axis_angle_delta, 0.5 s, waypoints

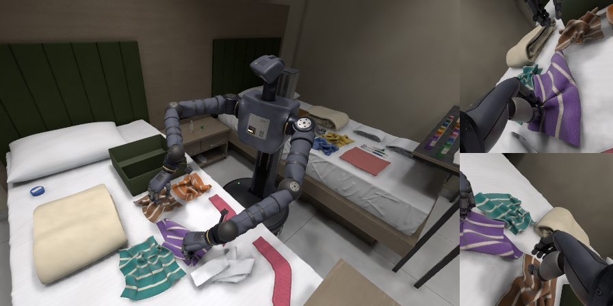R 662 -132 702, 0 0 -100, 100 -4 0, 21, tips 15 29 125, 21 64 125, 4 65 125, -13 65 122, -28 67 109. L 714 93 610, 11 -17 -98, -52 83 -21, 0, tips 15 -37 125, 21 -51 126, 3 -48 126, -12 -47 121, -28 -49 109. Base. Camera 1055 478 1437, -68 -47 -56, -60 79 7

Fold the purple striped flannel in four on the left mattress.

right thumb: 0.0 0.0 0.0; index: 0.0 0.0 0.0; middle: 0.0 0.0 0.0; ring: 0.0 0.0 0.0; little: 0.0 0.0 0.0
left position: -0.9 0.1 2.6; rotation: 0.24 0.27 0.93 4.8; thumb: 0.6 -4.5 -2.5; index: -0.3 2.5 -1.3; middle: 0.3 1.3 -0.7; ring: 0.0 0.0 0.0; little: 0.0 0.0 0.0
base: 0.0 0.0 0.0
